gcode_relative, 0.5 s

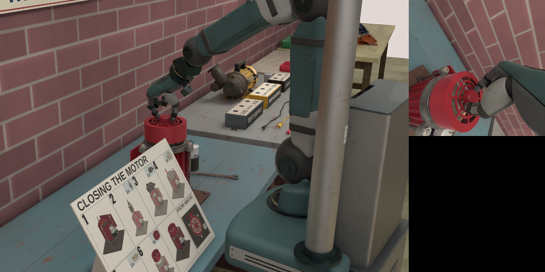R 501 -86 264, 9 -34 -94, 97 25 0, 16, tips 15 26 124, 15 68 126, 7 45 63. Base. Camera -362 1032 720, 52 -79 -34, -83 -56 2

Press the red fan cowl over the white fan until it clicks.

G91 G1 X-0.2 Y0.4 Z-13.8 A-3.9 B-1.3 C4.4 S1.0
M100 (thumb) -1.2 0.9 -1.0
